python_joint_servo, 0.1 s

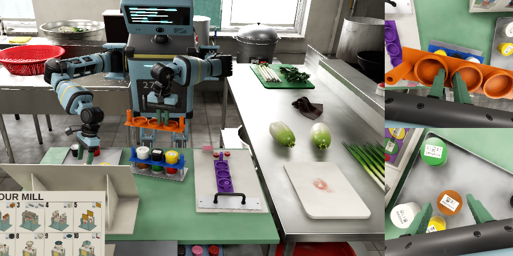R joints 116 44 -117 95 -103 72 -76, 547 -315 926, 19 -23 -96, -76 -65 1, 69. L joints 123 8 -95 67 105 -93 43, 546 24 1115, 0 0 -100, -26 -96 0, 18. Torso joints 471. Base. Camera 1737 84 1733, -88 4 -47, 4 100 3
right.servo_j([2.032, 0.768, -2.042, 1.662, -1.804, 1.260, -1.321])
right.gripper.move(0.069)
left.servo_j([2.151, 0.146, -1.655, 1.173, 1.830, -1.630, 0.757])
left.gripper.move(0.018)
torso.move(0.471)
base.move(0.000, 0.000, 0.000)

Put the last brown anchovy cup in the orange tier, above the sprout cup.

right.servo_j([2.029, 0.768, -2.043, 1.660, -1.804, 1.259, -1.322])
left.servo_j([2.148, 0.187, -1.652, 1.265, 1.840, -1.617, 0.807])
left.gripper.move(0.000)
